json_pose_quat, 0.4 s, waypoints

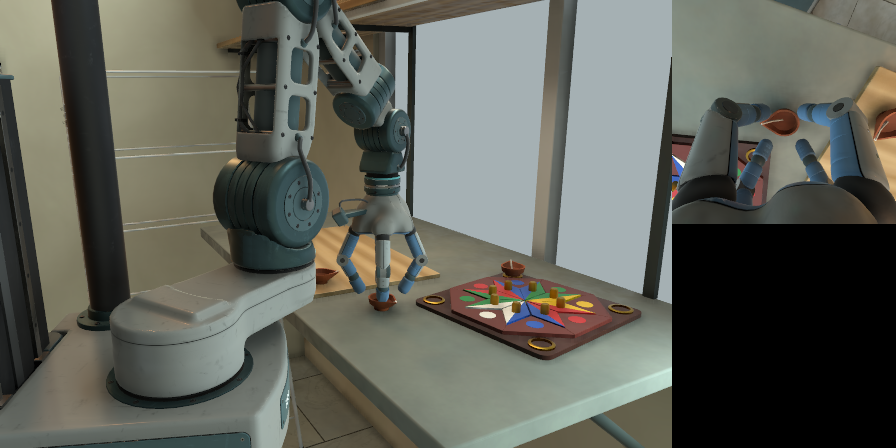R 345 307 46, 0 0 -100, 16 99 0, 55, tips 0 -37 158, 37 0 157, 0 37 158, -37 0 157. Base. Camera 175 -570 368, 10 97 -23, 99 -11 -2
{"arm": {"position": [0.345, 0.307, 0.046], "rotation": [0.000, 0.080, 0.997, -0.002], "gripper": 0.055, "thumb": [0.000, -0.037, 0.158], "index": [0.037, 0.000, 0.157], "middle": [0.000, 0.037, 0.158], "ring": [-0.037, 0.000, 0.157]}, "base": [0.000, 0.000, 0.000]}

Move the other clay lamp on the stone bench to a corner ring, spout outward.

{"arm": {"position": [0.345, 0.307, 0.028], "rotation": [0.001, 0.087, 0.996, -0.001], "index": [0.038, 0.000, 0.157], "middle": [0.000, 0.038, 0.158]}, "base": [0.000, 0.000, 0.001]}
